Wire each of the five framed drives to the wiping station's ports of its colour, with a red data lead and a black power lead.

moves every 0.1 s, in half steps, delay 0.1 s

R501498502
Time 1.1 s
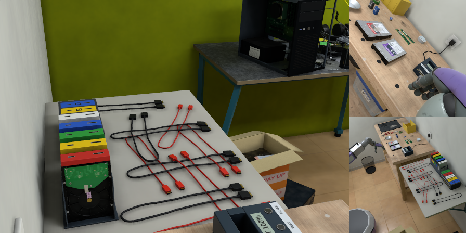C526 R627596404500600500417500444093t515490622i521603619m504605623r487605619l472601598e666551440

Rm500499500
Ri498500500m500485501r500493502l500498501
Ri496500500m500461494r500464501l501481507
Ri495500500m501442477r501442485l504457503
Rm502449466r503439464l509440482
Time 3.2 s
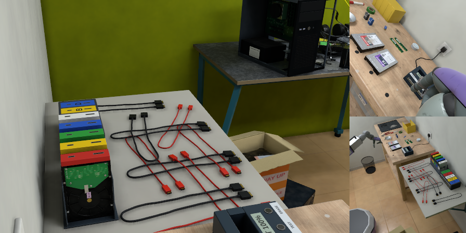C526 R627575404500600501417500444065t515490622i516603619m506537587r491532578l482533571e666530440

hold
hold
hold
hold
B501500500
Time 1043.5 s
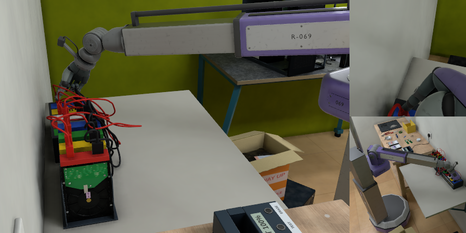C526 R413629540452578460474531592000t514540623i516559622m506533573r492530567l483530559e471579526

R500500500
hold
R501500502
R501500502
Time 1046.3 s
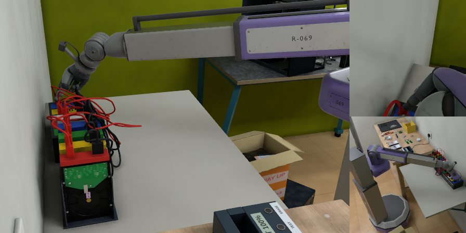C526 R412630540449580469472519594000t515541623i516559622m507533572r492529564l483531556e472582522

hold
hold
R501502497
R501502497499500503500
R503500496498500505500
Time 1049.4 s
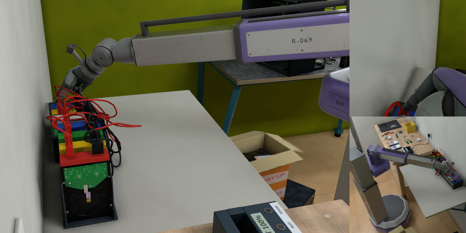C526 R414629539441575469469515594000t515541623i516559622m507533572r492529564l483531556e478585522

R500506500500500500500
R500508500501500497500
R500506500502500495500
R502506499503500492500
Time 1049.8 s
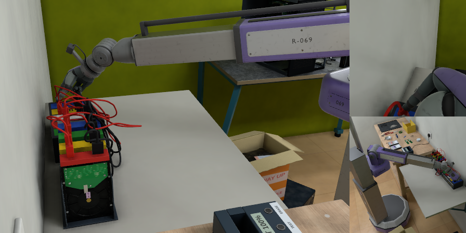C526 R414629539442575469469515594000t515541623i516559622m507533572r492529563l483531556e477585522

R502504499502500490500
R502504499503500488500
R500502500504500485500
R501502497505500482500
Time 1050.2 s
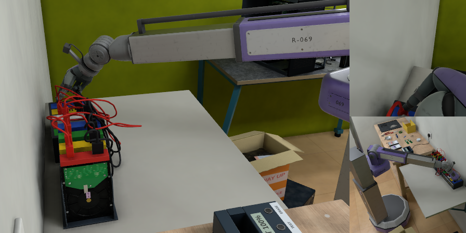C526 R414630540447580471470515594000t516540623i516559622m507533572r492530564l483531556e475583521

R501502497507500481500
R501502497507500481500
hold
hold
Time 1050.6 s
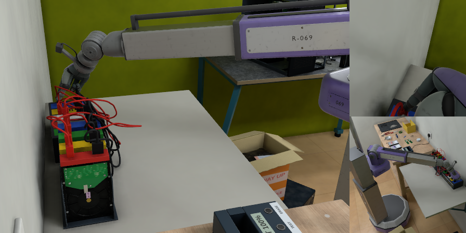C526 R414629539456586474472515595000t516540623i516559622m507533572r492530564l483531556e470580520

hold
R503502501500498500500
R500502500499498503500
R500502500496498506500
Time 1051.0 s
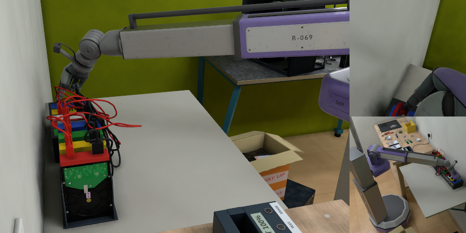C526 R414629539458587474471514595000t516540623i516559622m507533572r492530564l483531556e470580520

R500502500497500508500
R500500500497500508500
R500502500496500511500
R500502500496500511500
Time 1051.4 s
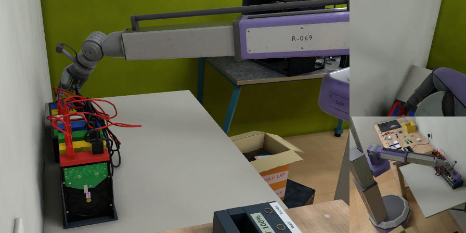C526 R413630539454584472470515594000t515540623i516559622m507533572r492530564l483531556e471581520

R502502499496500511500t502517493i502488497m500500498r500499498l500500501
R502502499497500508500t502519492i502487496
R502504499497500508500
R502504499497500508500r500500499l501500501
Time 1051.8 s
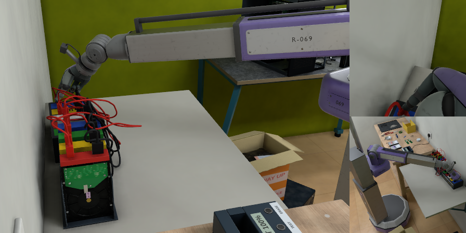C526 R413630539449580470469515594000t515541623i516559622m507533571r492529563l483531556e474583521

R503504501
hold
hold
hold
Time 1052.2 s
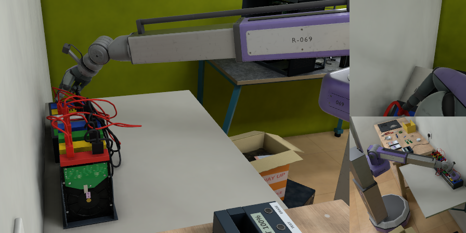C526 R413630539446579469468515594000t515541623i516559622m507533571r492529563l483531556e475584522

R502504499t502520492i503485496
Rt502520491
R504504500499500498500i502485495
R503502501502500495500i501485495
R503502501503500492500
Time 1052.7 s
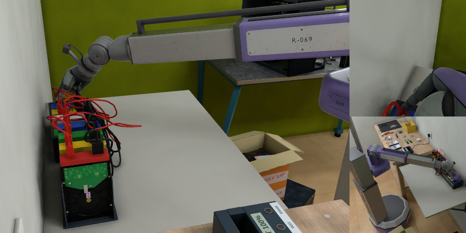C526 R413630539447579469469515594000t516541623i518559622m507533571r492529563l483531556e475584522

R504502500504500489500
R504502500505500487500
R504502500505500487500
R503502501505500487500
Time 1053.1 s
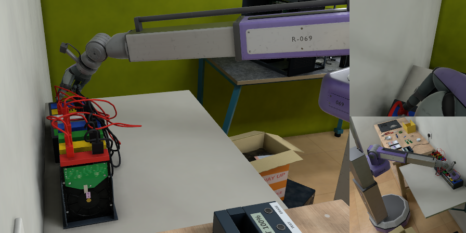C526 R414630540451582471469515594000t516541623i516559622m507533571r492529563l483531556e473582521

R504504500503500488500
hold
hold
R502504499
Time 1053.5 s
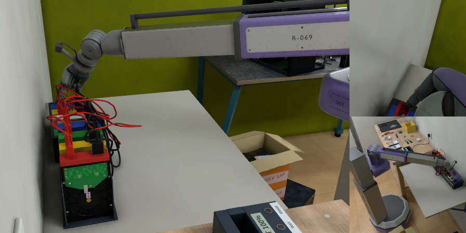C526 R414630540458586473470515594000t516541623i516559622m507533571r492529563l483531556e471580521

hold
hold
hold
Rt502527487i504478492m500499500
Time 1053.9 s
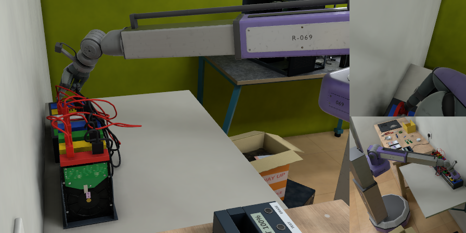C526 R414630540458586473470515594000t516541623i516559622m507533571r492529563l483531556e470580521

Rt503530484i505474489
Rt503531484i505473489m500499499
R502506499
hold
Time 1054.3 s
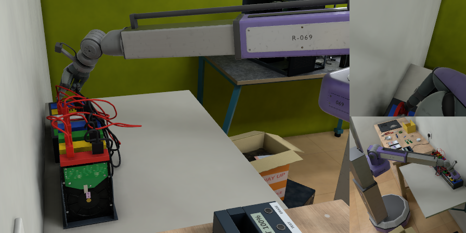C526 R414630540458586473470515594000t516541623i516559622m507533571r492529563l483531556e470580521

hold
R503508501
R504508500
R504508500
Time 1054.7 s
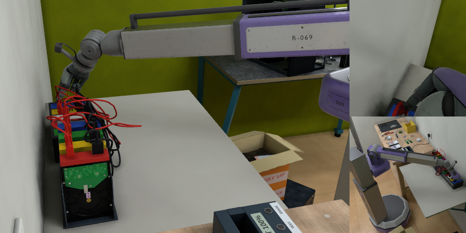C526 R414630540458586473470515594000t516541623i517558622m507533571r492529563l483531556e470580521

hold
hold
Rt505540474i507464481
R503510501t506542472i508462479
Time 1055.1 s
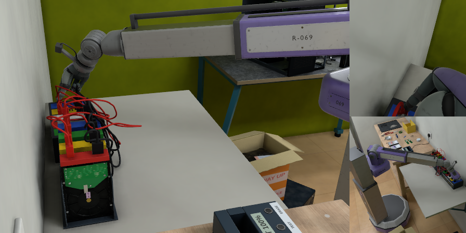C526 R414630540458586473470515594000t516541623i517558622m507533571r492529563l483531556e470580521

hold
R503512501
hold
R500514500
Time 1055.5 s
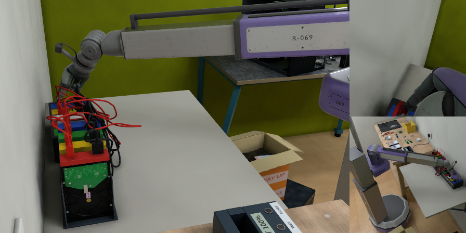C526 R414630540457586473470515594000t517541623i517558621m507533571r492529563l483531556e470580521

hold
R502516499
R504516498
R506518499
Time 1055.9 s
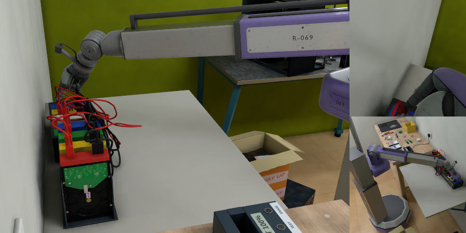C526 R414630540457586473470515594000t517541623i517558621m507533571r492529563l483531556e470581521

hold
hold
R502520499
hold
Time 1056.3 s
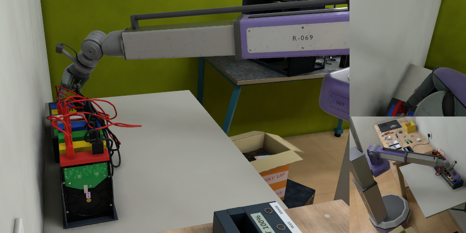C526 R414630540457586473470515594000t518541623i517558621m507533571r492529563l483531556e471581521

hold
R502520499
hold
hold
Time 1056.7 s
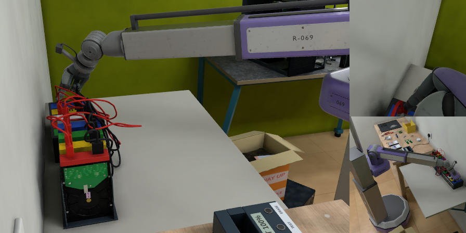C526 R414630540457586473470515594000t518541623i517558621m507533571r492529563l483531556e470581521

R502514499t504539475i507466482
R502510499t503537478i506468484
R502506499t503535480i506470486
R501502497t502533481i505472487
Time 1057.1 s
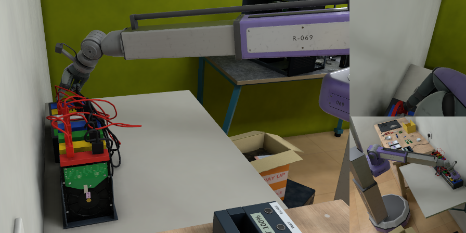C526 R414630540457586473470515594000t518541623i517558621m507533571r492529563l483531556e470581521

R501502497500498500500t502532482i505473488
R502502499499498503500t503532483
R500502500498498505500t503531484i505474489
R500502500498498505500t503530484
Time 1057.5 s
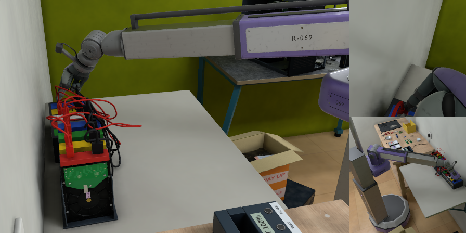C526 R414630540457586472469515594000t516541623i516558622m507533571r492529563l483531556e471580521

R499502498498498505500
R499502498496498506500
Ri505475490
R502502499499500503500
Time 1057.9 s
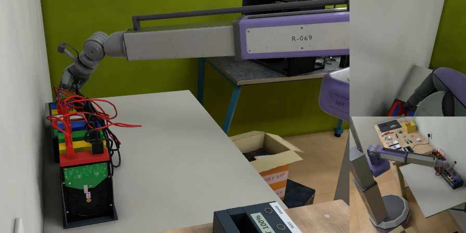C526 R413630540454584470467515593000t516541623i516558622m506533571r492529563l483531556e472581522

hold
hold
hold
R500500500
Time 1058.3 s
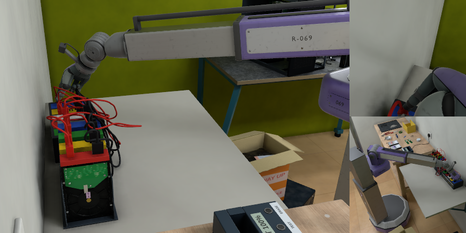C526 R413630540453583470468515593000t516541623i516559622m506533571r492529563l483531556e473582522

R500498500t505529485
R500498500499498503500
Rt504526487i504478492
R501498497498498505500t502519492i502486496
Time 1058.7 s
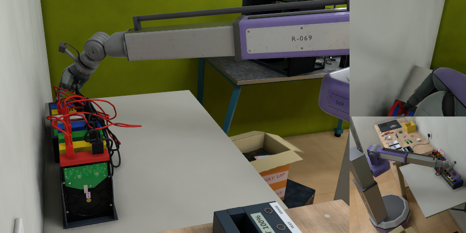C526 R413630540453583470467515593000t516541623i516559622m506533571r492529563l483531556e473582522

R501500497499500507500t502516494i502488497
R502500499497500508500
R503500501497500508500t501517493
Rt501520492i502486496
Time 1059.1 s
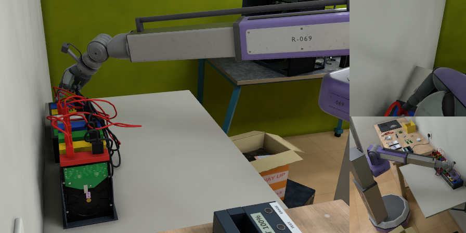C526 R413629539449580468466515593000t516540624i516558622m506533571r492529563l483531556e474583522

Rt502523490i503484495
R500500500499500503500t502525488i503481493
Rt503527487i504479492
Rt503530485i504476491
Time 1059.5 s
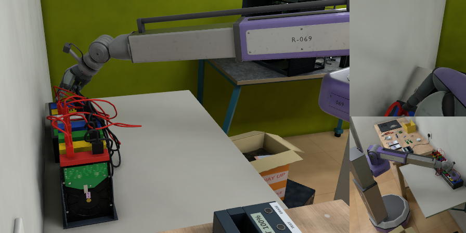C526 R413629539448579468465515593000t515540624i517558622m506533571r492529563l483531556e475583523

Rt504530484i505475490
hold
hold
hold
R500502500497500499500
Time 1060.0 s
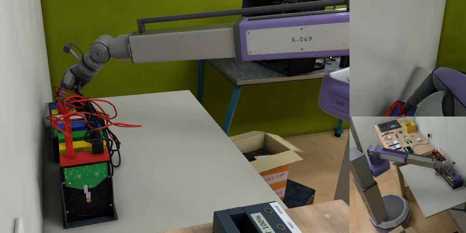C526 R413629540448579468465515593000t515541623i516558621m506533571r492529563l483531556e476584523

R500502500496500502500
hold
R500504500498500505500
R500504500498500505500
